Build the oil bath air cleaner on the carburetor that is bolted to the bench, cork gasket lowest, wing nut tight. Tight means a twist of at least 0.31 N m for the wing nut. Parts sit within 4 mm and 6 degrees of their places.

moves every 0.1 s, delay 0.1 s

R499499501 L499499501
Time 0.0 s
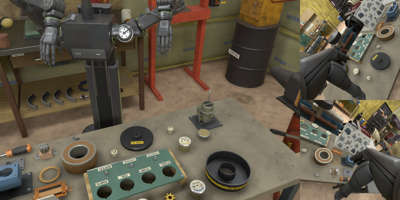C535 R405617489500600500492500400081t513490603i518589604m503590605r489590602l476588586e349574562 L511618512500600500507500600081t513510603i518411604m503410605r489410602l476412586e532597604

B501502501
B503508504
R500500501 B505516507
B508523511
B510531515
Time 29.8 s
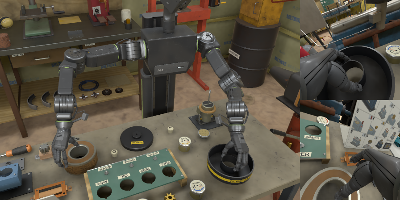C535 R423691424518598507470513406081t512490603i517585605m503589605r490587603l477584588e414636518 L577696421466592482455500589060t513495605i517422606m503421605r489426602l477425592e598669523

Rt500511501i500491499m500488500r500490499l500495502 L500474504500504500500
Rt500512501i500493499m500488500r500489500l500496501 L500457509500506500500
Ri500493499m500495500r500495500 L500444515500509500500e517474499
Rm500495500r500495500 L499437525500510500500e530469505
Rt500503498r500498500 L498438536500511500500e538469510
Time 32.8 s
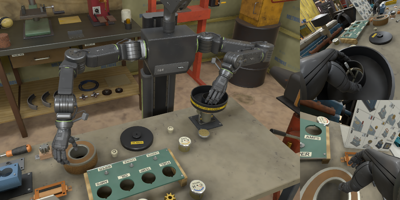C535 R423691424518598507470513406052t513507605i517571605m503571605r490572602l477571593e414637518 L569677505465593512532500595060t512495605i518422606m503421605r489426602l477425592e649649570

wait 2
L501500501
L501502500
L501505500
L501505500
L500506501
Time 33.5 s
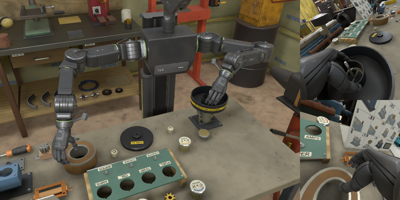C535 R423691424518598507470513406052t513507605i517571605m503571605r490572602l477571593e414637518 L570678505465593512532499595060t513495605i518423606m504421605r489426602l477425592e649649570

L500506501
L500506502
L500506502
L501505501
L501505501
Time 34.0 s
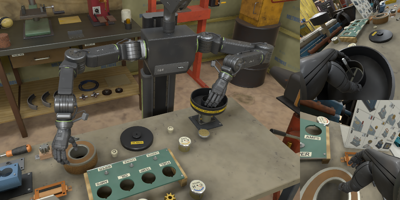C535 R423691424518598507470513406052t513507605i517571605m503571605r490572602l477571593e414637518 L569681505465593512532499595060t513495605i518423606m504421605r489426602l477425592e649650571

L501505501
L500506502
hold
hold
L501499501
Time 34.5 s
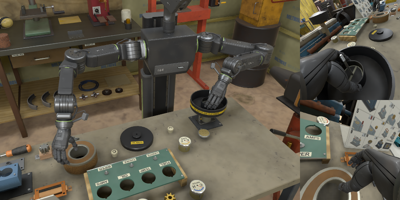C535 R423691424518598507470513406052t513507605i517571605m503571605r490572602l477571593e414637518 L569683505465593512532499595060t513495605i518423606m504421605r489426602l477425592e649651571

hold
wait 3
L500499501t503470496m500512499r501504500
hold
L500500501
hold
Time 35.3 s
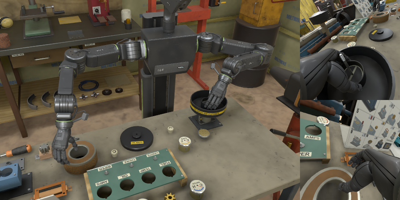C535 R423691424518598507470513406052t513507605i517571605m503571605r490572602l477571593e414637518 L570684505465593512532500595060t514495605i518423606m503422605r489426602l477425592e649651571

hold
R499507501 Lt501477497i499513500m500509499r501503500
R498514501 L500499501t500492500i500504500m500503500r500501500
R498521501 Lt500501500i500499500m500499500r500499500
R499523501 L500497501t500501500i500499500m500499500r500498500l500499499
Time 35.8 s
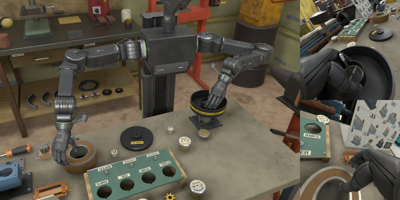C535 R423692424518598507470513406052t513507605i517571605m503571605r490572602l477571593e414637518 L569684504465593512532500595061t514496605i518422606m503421605r489426602l477425592e649651571

R500522501 L501487501t500501500i500498500m500498500r500498500l500498499
R500519501t500502500i500497500m500497500r500497500l500502499 L501477501t500501500i500498500m500497500r500497500l500497499
R500514501t500507500i500491500m500492500r500492500l500496499 L501471501t500506500i500495500m500494500r500493500l500493498
R500508501t500511500i500488500m500488500r500488500l500493499 L501469502499500499500t499510499i500493499m500494500r500490500l499490496
Rt500511500i500488500m500488500r500488500 L503463503499499497500m500497500l500493497
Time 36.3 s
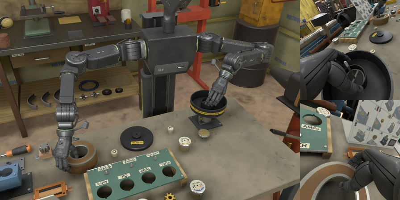C535 R423701424518598508470513406043t513510605i517566605m503566605r490567602l478568593e415639516 L570677504465593512532500595072t514501605i518417606m503416605r489420603l477422591e649649570

Rt500511500i500489500m500489500r500488500l499493499 L507455504499498495500t499504500i500499500l500494497
Rt500504500i500501500m500495500r500494500l500491500 L518448506498497493500
Rt501513497i500494499m500498499r500496500 L530446509498497492500
Rt502528491i500488496m500496497r500496499l500496500 L544452512497496490500e505477524
Rt504538484i500481493m500492496r500494498 L555461515497495488500e507480535
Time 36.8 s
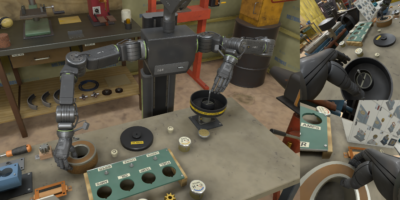C535 R423702424518598507470513406029t513517605i517559606m503558606r489556603l477556592e415640516 L576659506472596509529499596081t513507604i518414605m503414605r489414602l477416588e649642570

R501493501t503535485m500490496 L563470517497495488500e507486542
R501485501t503536484i499478492m501488496l500497500 L567477518497496488500e506492545
R501477501t501532487i499479494 L569480519498496489500
R501473502t499526491i499483495m501491497r501495499 L570482519498496490500
R501474502t499528490 L567484518498496490500e500497539
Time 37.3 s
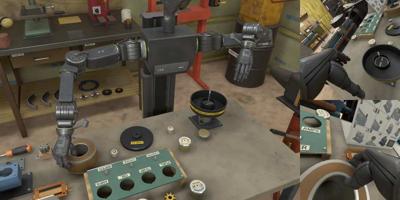C535 R423698424518598507470513406027t515518605i519559605m504558605r489556602l477553592e414639517 L601648512487599503523500597081t513507604i518414605m503414605r489414602l477416588e652637586

R501477502t500532488i498482494m500490497 L563486517498496491500e498493538
R500483501t501535485i498480493m500489496r501494498 L554487515498497492500e496489533
Rt502537484i499479493r501493498 L545489512498497493500e496490525
R500495501 L532492509e497493517
Rr501494498 Le499498508
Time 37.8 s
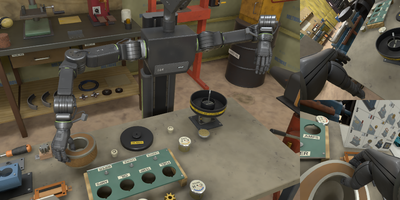C535 R423691424518598507470513406027t514518605i517559605m503558605r489555603l477553592e414637518 L622643517497600501519500598081t513507604i518414605m503414605r489414602l477416588e652635601

hold
hold
hold
hold
hold
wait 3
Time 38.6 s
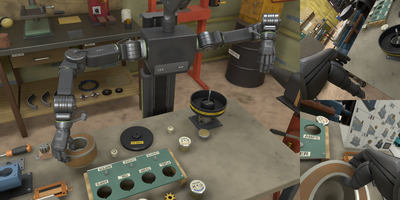C535 R423691424518598507470513406027t514518605i518558605m503558605r490556603l477553592e414637518 L627642518499600500517500598081t513507604i518414605m503414605r489414602l477416588e651634603

R510495506500499500500t501536484
R521491511500497500500
R537486518500496500500
R550482524500495500500
R559479528500494500500
R563477530501494500500
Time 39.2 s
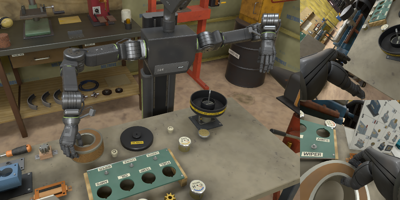C535 R432688428518598507473512404027t514518605i518558605m503558605r490556603l477553592e412636520 L627642518499600500517500598081t513507604i518414605m503414605r489414602l477416588e651634603

R564477531501494499500
R564477531501493499500
R564477531501493499500
R565477531501493500500
R565477531501493500500
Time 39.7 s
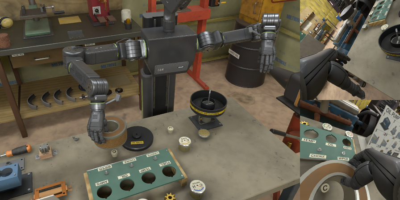C535 R457679439517598509481512402027t514518604i518558605m503558605r490556603l477553592e411634521 L627642518499600500517500598081t513507604i518414605m503414605r489414602l477416588e651634603

R565478531501493500500e515483485
R564478531501494499500t500536484e519479483
R564478531501494499500e523475482
R565477531500493499500e526474481
R565478532501493500500e532467481
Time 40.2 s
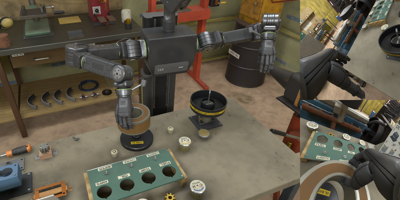C535 R483671451516598510490512401027t513518604i518558605m503558605r490556603l477553592e417628516 L627642518499600500517500598081t513507604i518414605m503414605r489414602l477416588e651634603

R564478531501493500500e536465482
R564478531501494500500e540461484
R564478531500494500500e544459487
R563478531500494500500e547462488
R563478531500493500500e550461492
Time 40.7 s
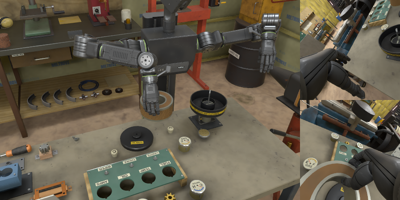C535 R509662462514598512499512401027t513518604i518558605m503558605r490556603l477553592e431614509 L627642518499600500517500598081t513507604i518414605m503414605r489414602l477416588e651634603

R563478531501493499500e552462496
R563478531501493499500e554466498
R563478531501494499500e555472499
R563477530500494499500e555480498
R563479530500493500500e555487496
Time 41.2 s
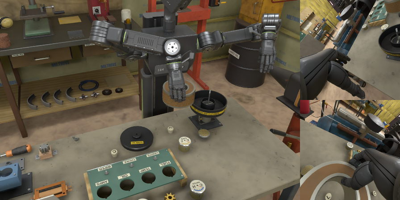C535 R534654474513598513507512401027t513518604i518558605m503558605r490556603l477553592e452599507 L627642518499600500517500598081t513507604i518414605m503414605r489414602l477416588e651634603

R564482531500491500500
R564488531501489500500
R562502530501490499500
R556518528501491499500
R544538522500493499500
